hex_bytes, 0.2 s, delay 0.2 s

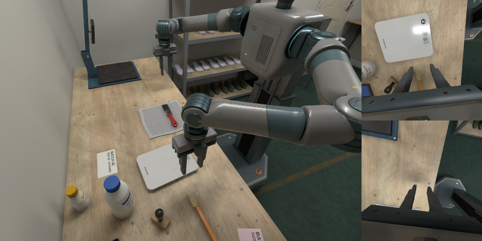R -85 532 1017, 0 100 0, 92 0 39, 36. L 47 543 347, 0 100 0, 90 0 44, 56. Base. Camera 644, 1 68 73, 100 -2 0

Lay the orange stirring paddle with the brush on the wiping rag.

7FA8007FE800800800B765E478D820800800800881800800800
